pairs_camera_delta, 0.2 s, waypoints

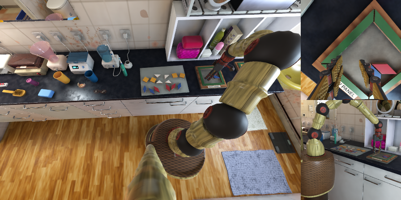R 516 -209 879, 1 35 94, 63 -73 27, 41. Camera 812, 0 -36 -93

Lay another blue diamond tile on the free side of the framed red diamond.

position x=-104 y=+23 z=-8 rotation rx=-0.2 ry=-1.3 rz=-2.3
